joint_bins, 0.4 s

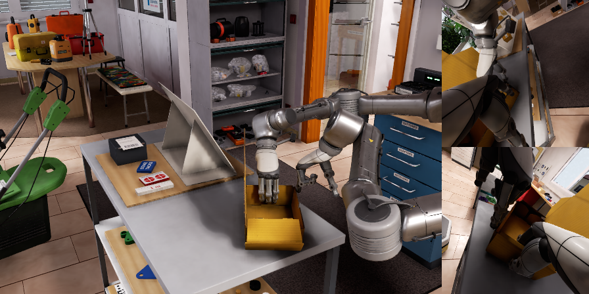R joints 67 48 -58 89 107 -66 -45, 670 -111 30, -1 5 -100, -4 100 5, 5, tips 17 41 134, 26 61 136, 7 63 134, -12 65 131. L joints 71 26 -62 119 55 -96 71, 539 -74 81, -17 8 -98, -88 43 19, 72, tips 9 10 133, 17 -109 135, 7 -47 80, -11 -44 71. Torso joints 660. Base. Camera 664 1046 692, 13 -91 -39, -99 -13 -2

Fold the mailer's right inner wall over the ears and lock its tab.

128 128 128 127 128 128 128 0 128 128 128 128 129 129 128 128 128 128 127 127 130 129 126 124 129 132 126 182 128 128 128 128 127 128 128 128 128 128 128 128 128 128 128 128
